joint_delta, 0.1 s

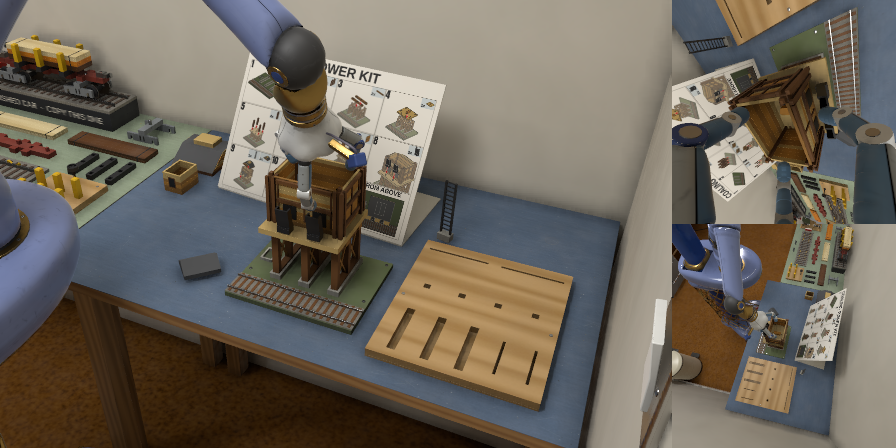R joints 33 33 -33 108 60 52 126, 401 -356 206, 44 9 -89, -61 76 -22, 88, tips 0 -52 146, 45 26 147, -45 26 147. Torso joints 572. Base. Camera -429 -750 733, 76 33 -56, 41 -91 1

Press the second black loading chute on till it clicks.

R509509509505515494477501t500500500i500501500m500500500 B500500500
